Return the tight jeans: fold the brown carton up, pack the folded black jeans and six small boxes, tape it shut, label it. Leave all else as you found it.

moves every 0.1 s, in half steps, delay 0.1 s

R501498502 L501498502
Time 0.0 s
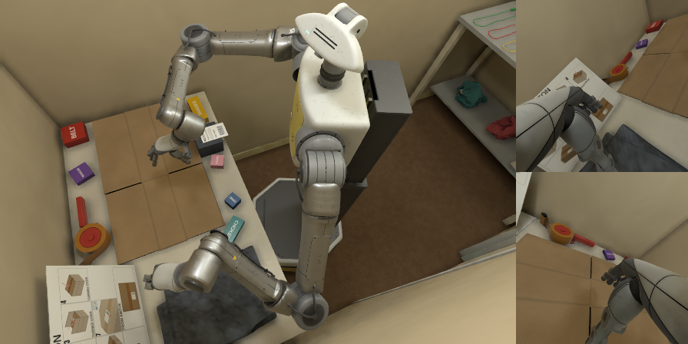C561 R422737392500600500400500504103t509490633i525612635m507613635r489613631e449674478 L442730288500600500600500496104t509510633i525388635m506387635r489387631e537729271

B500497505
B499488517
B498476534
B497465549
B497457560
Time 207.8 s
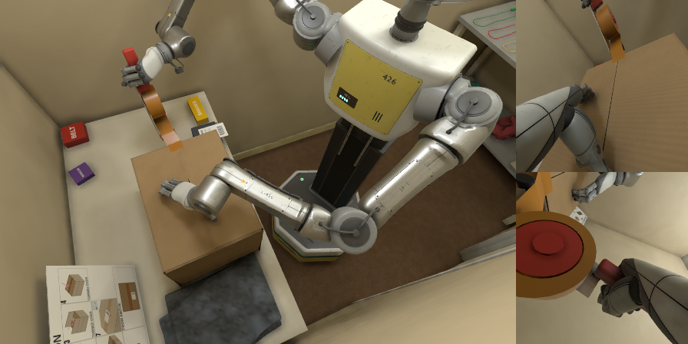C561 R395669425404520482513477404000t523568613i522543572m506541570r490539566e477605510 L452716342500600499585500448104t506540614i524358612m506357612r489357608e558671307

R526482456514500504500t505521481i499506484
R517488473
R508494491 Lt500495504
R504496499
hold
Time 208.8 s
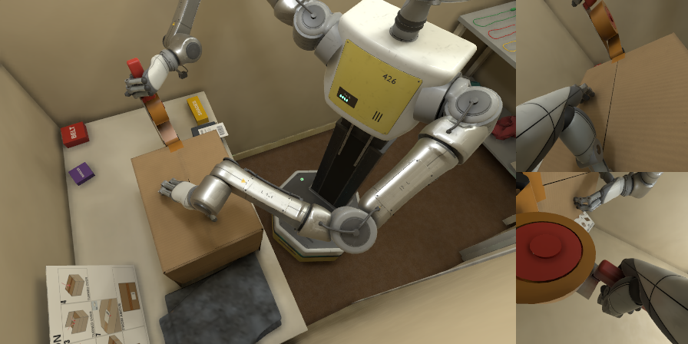C561 R402664410403516484515491402000t523567614i521542572m505541570r489539565e475606508 L452716342500600499585500447104t506540614i524358612m506357612r489357608e558671307

R551494407507500502500t505522482
R551492410500504500500 Lm502501502
R536492437492506496500t505522482i501508484m500510498 Lm502500502
R522494470485506494500 Lm502499502
Ri501508485
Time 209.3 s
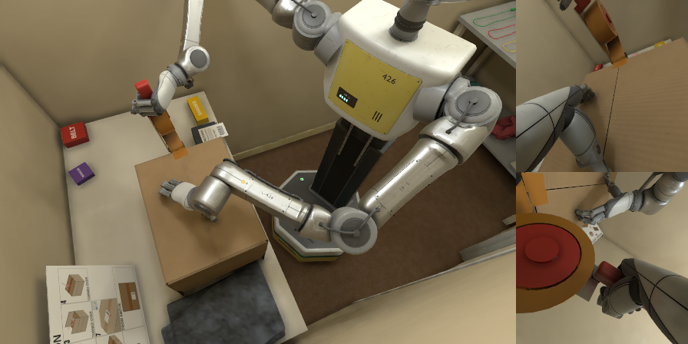C561 R410663392402512484517508402000t523565615i521541572m505540570r488539566e466611500 L452716341500600500585500448104t506540614i524358612m506359613r489357608e558671306

Rm501510498r501505485
Lm501500501
R508502488
R510506487
R510504490i501508485 Lm502501500
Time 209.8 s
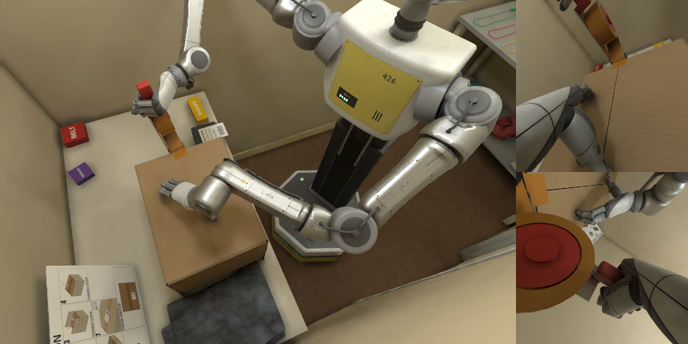C561 R411664393402511483518508402000t523565615i521541572m506540571r489539566e466611500 L452716342500600500585500448104t506540614i524358612m506357613r489357608e558671306

hold
hold
Rr501505485
R510496490
R510500490 Lm501501501
R510504490i502508486
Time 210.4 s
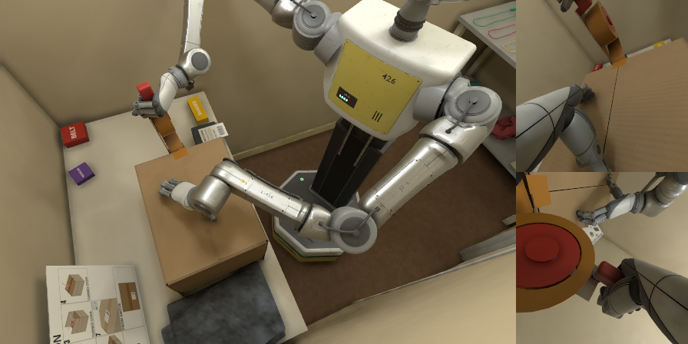C561 R411665393402511483518508402000t523565615i521541572m506540571r489539566e465612500 L452716342500600499585500448104t506540614i524358612m507357612r489357608e558671307

R510502490
hold
R510496490
hold
R509496492
R506494501i501508486
R500492510r501505485
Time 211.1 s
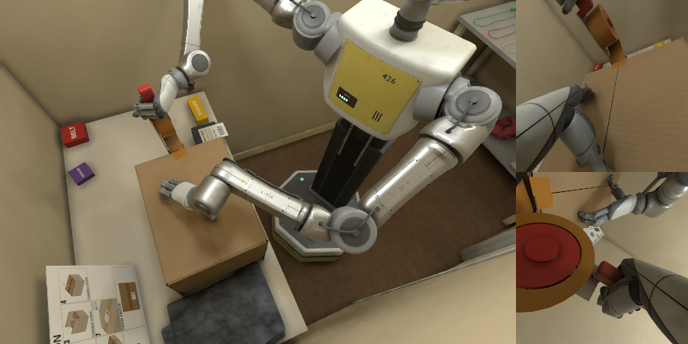C561 R411666393402511483518508402000t523565615i522541572m506540571r489539566e465612499 L452716342500600499585500448104t506540614i524358612m507357612r489357608e558671307

R498492517t505522481m500511498
R498492520
R496492521t505522481 Lm501501502
R495492519
R497494513t505522481
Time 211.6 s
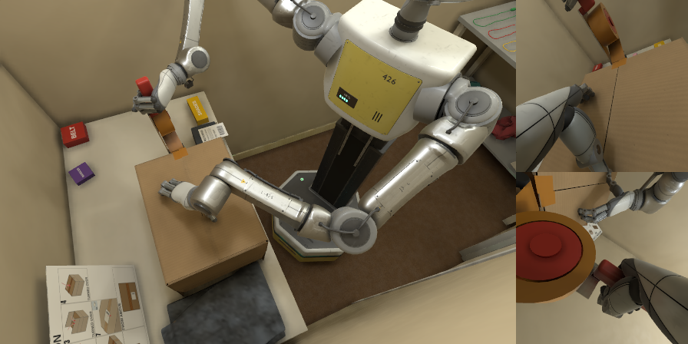C561 R409665398402512484517504401000t523566614i522542572m506541571r490539566e468610502 L452716341500600499585500448104t506540614i524358612m507357612r489357608e558671307

hold
Lt500494504
Lm500502501
R503496500r499505485 L504510502
R499496511m499510498 L499510508
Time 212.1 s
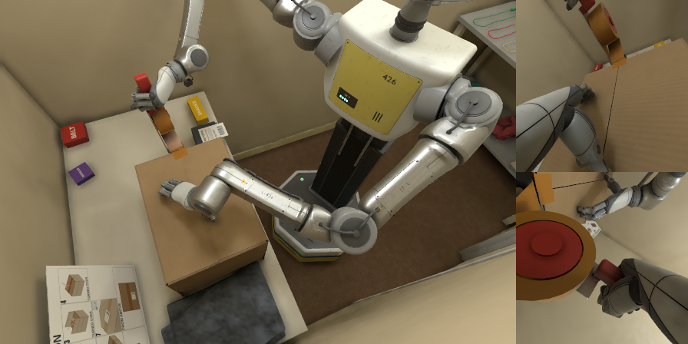C561 R408665400402513484516501401000t523567614i522542572m506541571r490539566e469610503 L452716341500600499585500448104t506540614i524358612m507357612r489357608e558671307

R492496522 L495510517
R489496527 L492510525
R486498530i500506486 L490510526
R486498530 L487510529
R486498530m499510498 L487510529
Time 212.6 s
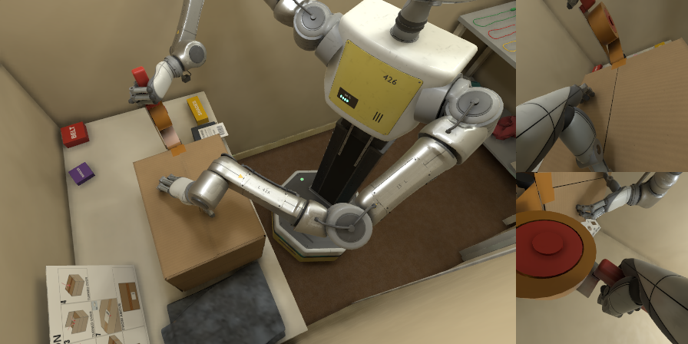C561 R405665406402513485515499401000t523567614i522542572m506541571r490539565e472608506 L449716346500600499585500448104t506540614i524358612m506357612r489357608e555670310

R487496529r499505485 L487510531
R487496529 L487510531t501494505
R487496529i499506485 L487510531m502501502
R487498529 L487510531
R486496530 L487510531
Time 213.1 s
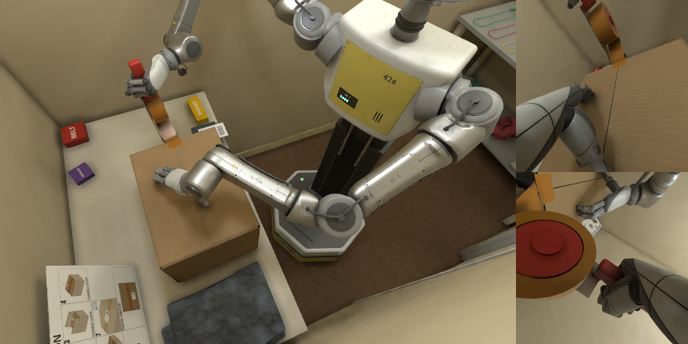C561 R401665413402513485515499401000t523567614i522542572m506541571r490539565e475606509 L445716353500600500585500448104t506540614i524358612m506357612r489357608e551670315

R486498527 L488510533
R486498527 L488510533m501501501e481486524
R487496526r498505485 L488510530e480478519
R494496518 L492510519e486486514
hold
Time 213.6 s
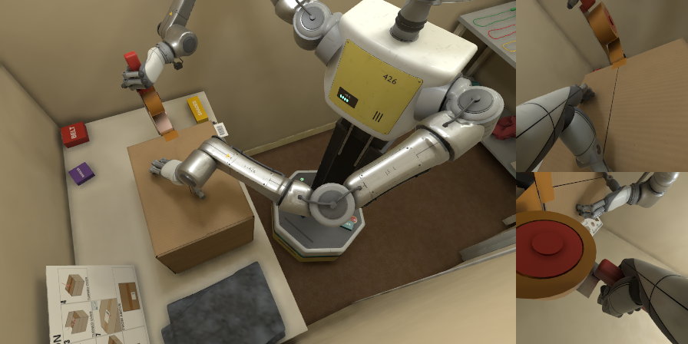C561 R396665421402513485515499401000t523567614i522542572m506541571r489539565e478604511 L441716361500600499585500448104t506540614i524358612m507357612r489357608e546666320

hold
hold
Rm499510497r499505485
hold
hold
R504498502
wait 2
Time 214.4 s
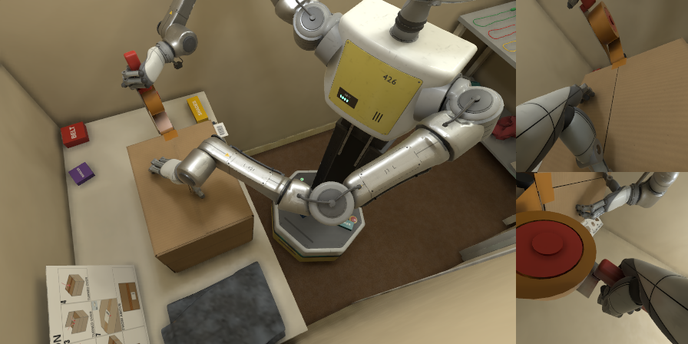C561 R397665421402513485515499401000t523567614i522542572m506541570r489539565e479604511 L441716361500600499585500448104t506540614i524358612m507357612r489357608e546665321

hold
R498504517493502495500
R493512536485504491500
R493518545481506490500 Lm501502502
R493518545481506490500
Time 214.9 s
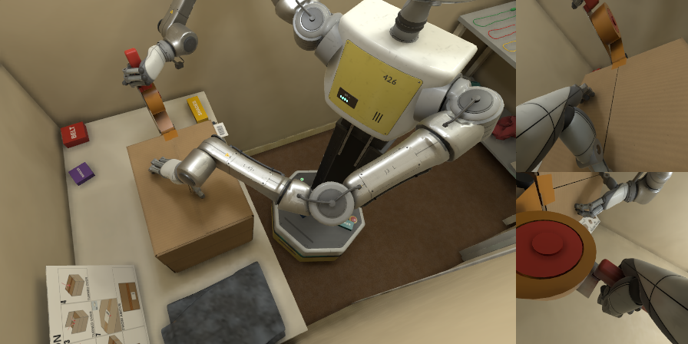C561 R396667426402515486513491401000t523567614i522542572m506541570r489539565e479603511 L441716361500600499585500448104t506540614i524358612m507357612r489357608e546665321

R493516545481506490500
R491516543481506490500
R491518543481506490500
R493518545481506490500
R493518545481508490500
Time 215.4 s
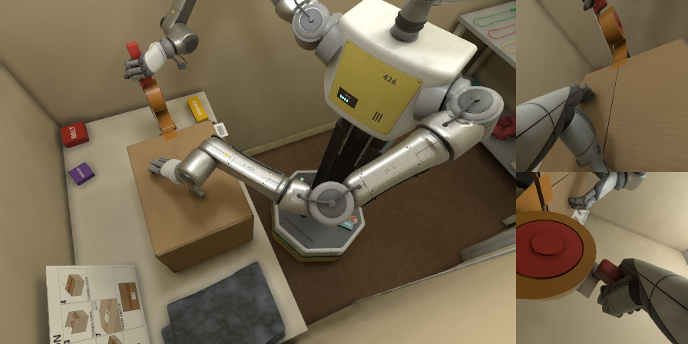C561 R393673438403521487507472404000t523567614i522542571m506541570r489539565e479604512 L441716361500600499585500448104t506540614i524358612m507357612r489357608e546665321

R493516542481508490500
R491518543481506490500
R493518545481506490500
R493518545481506490500 Lt501493505m500502502
R494514541482506491500
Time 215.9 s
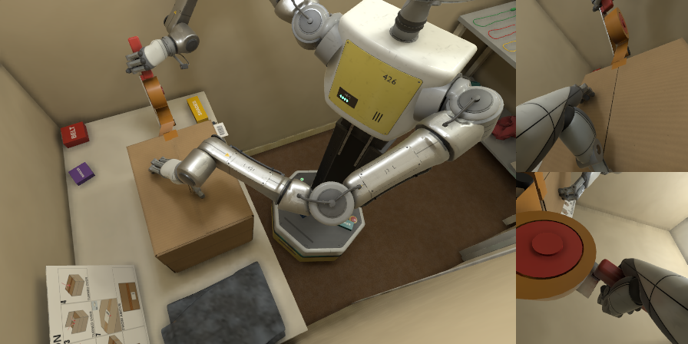C561 R390679450405528488498456410000t523567614i522542571m506541570r489539565e478605511 L441716361500600499585500448104t506540614i524358612m507357612r489357608e546665321

R497508525489504493500
Rr500505485
Lm501502502
R503498497499502498500i500506485 Lt501493506
hold
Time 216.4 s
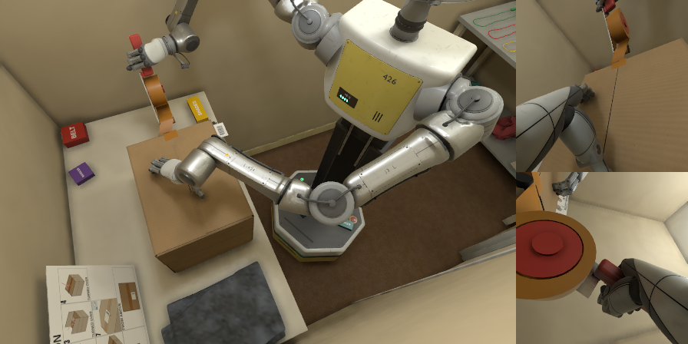C561 R389681454405529488495450413000t523567614i522542571m506541570r490539565e477606511 L441716361500600499585500448104t506540614i524358612m506357612r489357608e546665321

R503498500
Rr499505485 L503508503
R503496500 L503498503
L504488499
L513484484
L525486467501502502500m500499499
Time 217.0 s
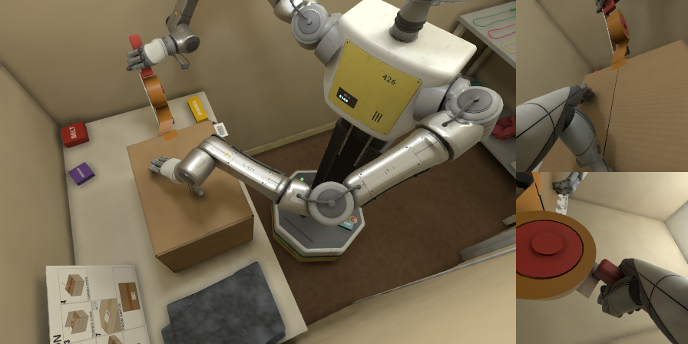C561 R389681454405529489495450414000t523567614i522542571m506541570r490539565e477606511 L441715361500600500585500448104t506537617i524358612m507359614r489357608e546665320

L533490452501504502500t500499500
L537494444500504500500t500504496m499498498
L539498443500504500500t499506495
L537498444500504500500
L537498444502504499500
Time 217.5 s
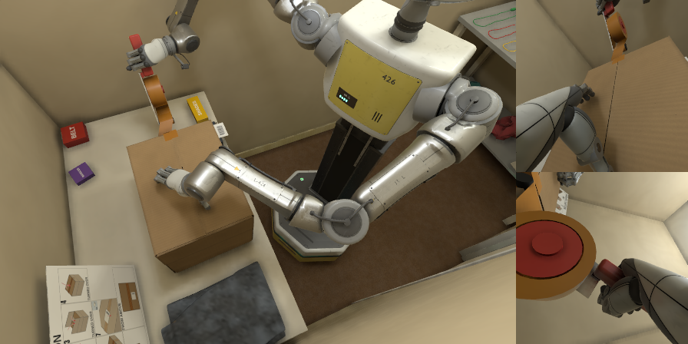C561 R389681454405529489495450414000t523567614i522542571m506541570r490539565e477606511 L448713349499600500584501445104t506536617i524358612m506357612r489357608e554666309

L537498447500504497500
L530504460
L518512475500502500500
L510518490
L506518498
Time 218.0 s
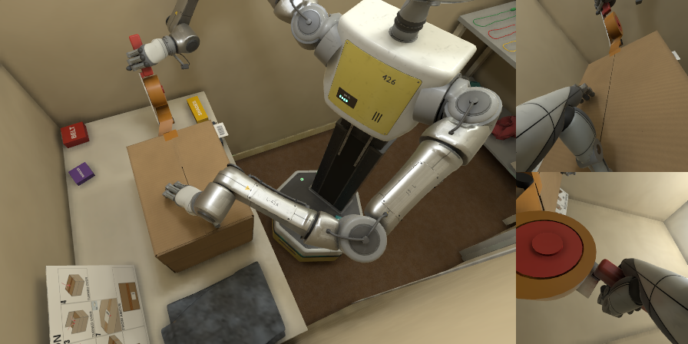C561 R389681454405529489495450414000t523567614i522542571m506541570r490539565e477606511 L456715337500600500582500443104t506539615i524358612m506357612r489357608e561668301

hold
L504510499
Lm501501501
hold
R503502497r498505485
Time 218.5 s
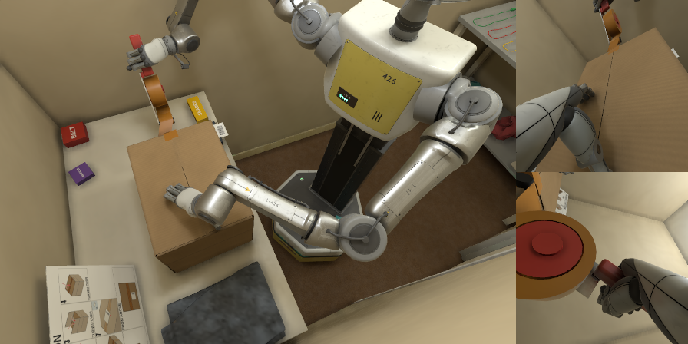C561 R389681454405529489495450414000t523567614i522542571m506541570r490539565e477606511 L456716337500600499582499443104t506540614i524358612m506356611r489357608e561668301

R507530487499498498500
R511560476 Lm500502502
R513560469
R515542467502500499500e467530472
R519520466e478518479
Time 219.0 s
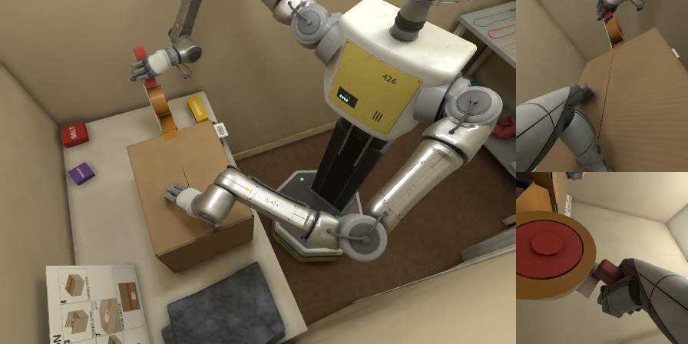C561 R390691450405529488496450414000t523567614i522542571m506541570r489539565e471613507 L456716337500600499582499443104t506540614i525358612m507357611r489357608e561668301

R518500468r499505485 Lm500502502
R513496481
hold
hold
Rr500505485 Lm500502502
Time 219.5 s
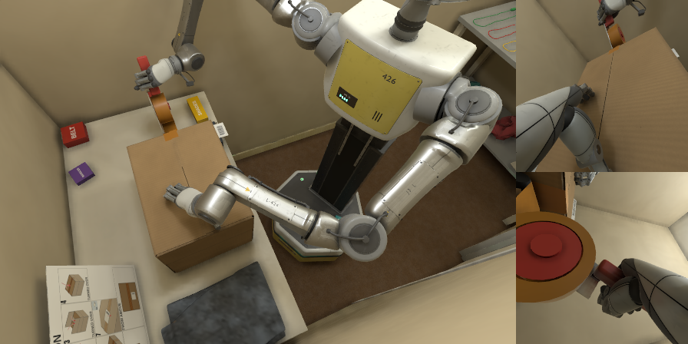C561 R393694445405528488497452412000t523567614i522542572m506541570r489539565e468615505 L456716337500600499582499443104t506540614i525358612m506357612r489357608e561668301

Lm500503503
R506496492
hold
R506494492
hold
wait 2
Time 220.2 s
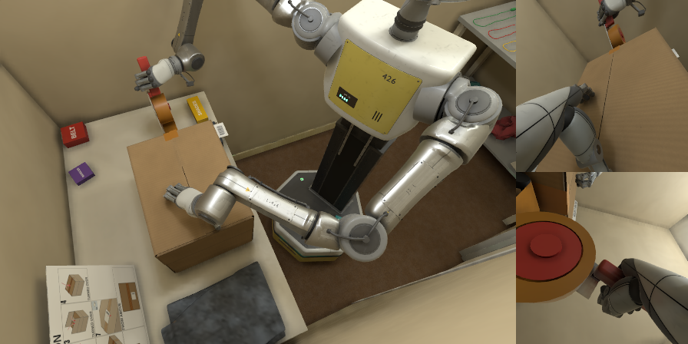C561 R393694444405528488498453412000t523567614i522542572m506541570r489539565e468615505 L456716337500600499582500443104t506540614i525358612m506357612r489357608e561668301

R505476493
R505458493
R506448495 Lm500503502
R506448495 Lt500499501
R506448492497502497500 L504510502
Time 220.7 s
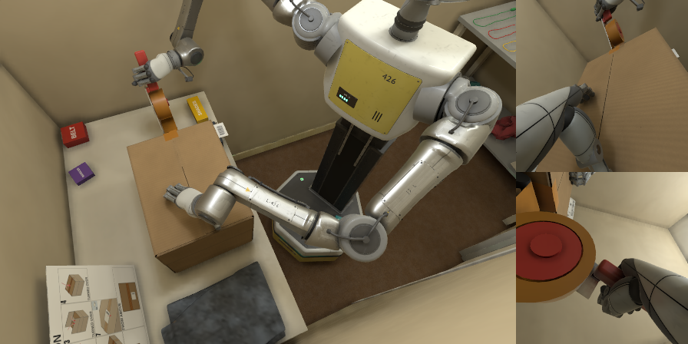C561 R393687444405528488498453412000t523567614i522542571m506541570r489539565e472611507 L456716336500600499582500443104t506540614i525358612m506357612r489357608e561668301

R508450488503502500500 Lm501504502
R509450485506502501500
R509452485508502501500
R510454481511502504500
R514458479514502504500 Lm500504503
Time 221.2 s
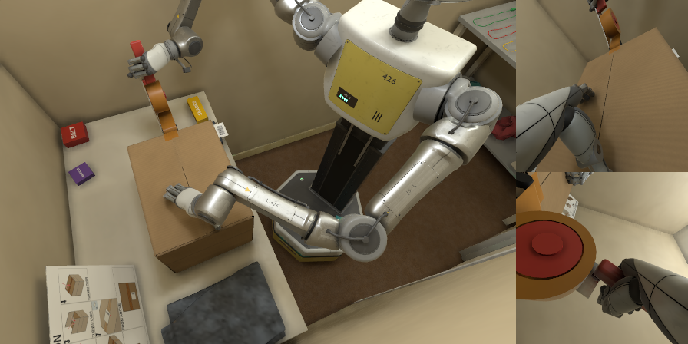C561 R394675441404525491499462408000t523567614i522542571m506541570r490539565e479605512 L456716337500600499582499443104t506540614i525358612m507357612r489357608e561668301

R515462475515500503500
R516466472517500505500
R516466469518500506500
R515468467518500506500
R518472465518498506500
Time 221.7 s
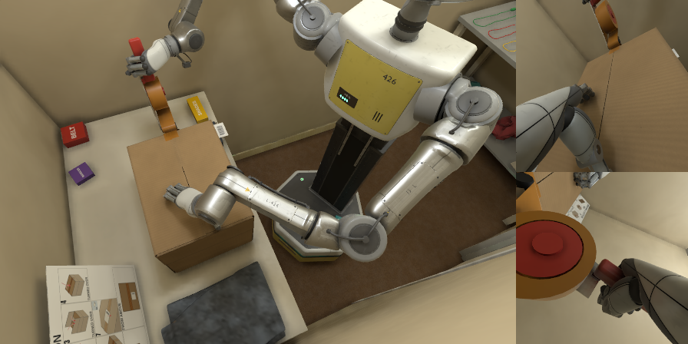C561 R397666434402520495500477403000t523567614i522542571m506541570r490539565e483602514 L456716337500600499582500443104t506540614i525358612m507357612r489357608e561668301

R518478462518498506500
R520482461517500505500
R520482461515500506500
R520484461516500507500m500510497
R520486461515500506500
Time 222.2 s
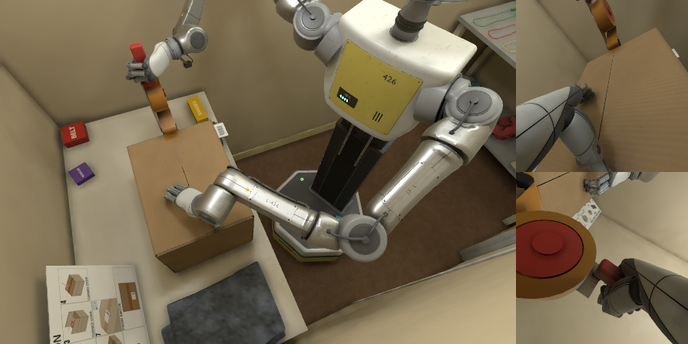C561 R402661424401514498501493400000t523567614i522542571m506541570r490539565e482602514 L456716337500600499582500443104t506540614i525358612m507357612r489357608e561668301

R518490465514498504500
R516494472511498504500
R514498476510500502500 Lm500505503
R514500476510500502500m499510497
R514500473511500504500r499505486
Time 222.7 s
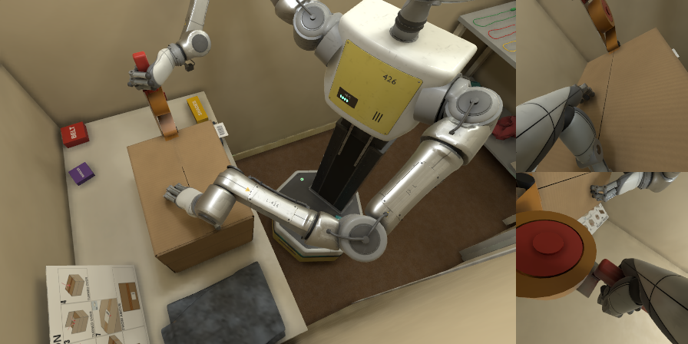C561 R405659416400509499502505400000t523567614i522542571m506541570r490538565e478604511 L456716337500600499582500443104t506540614i525358612m506357612r489357608e561668301

R514502476511500504500 Lt500498501
R509504485
R503506495 Lt500498502
hold
hold
R509504485505500503500
